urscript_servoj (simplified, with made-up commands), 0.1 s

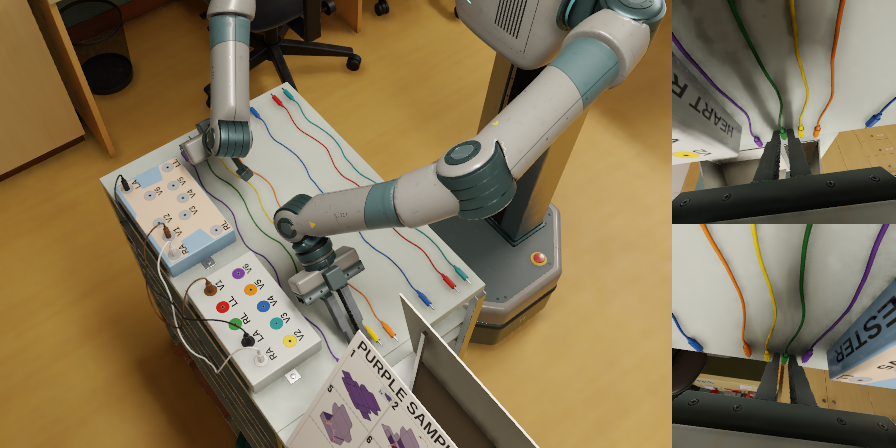R joints 89 15 -126 72 76 -94 -30, 689 -296 17, 1 -71 -70, 100 1 0, 16. L joints 89 15 -126 72 76 -94 -29, 687 301 17, 0 71 -70, -100 1 0, 13. Torso joints 739. Base. Camera 1055 733 1241, -33 -45 -83, -81 59 0
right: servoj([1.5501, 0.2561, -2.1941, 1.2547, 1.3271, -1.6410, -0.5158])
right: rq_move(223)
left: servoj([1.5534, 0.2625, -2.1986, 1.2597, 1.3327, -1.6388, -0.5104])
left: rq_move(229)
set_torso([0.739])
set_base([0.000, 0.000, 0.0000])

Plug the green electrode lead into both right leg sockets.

right: servoj([1.5460, 0.2566, -2.1952, 1.2497, 1.3246, -1.6351, -0.5174])
right: rq_move(255)
left: servoj([1.5503, 0.2621, -2.1994, 1.2555, 1.3307, -1.6349, -0.5116])
left: rq_move(255)
set_base([0.000, 0.000, -0.0002])
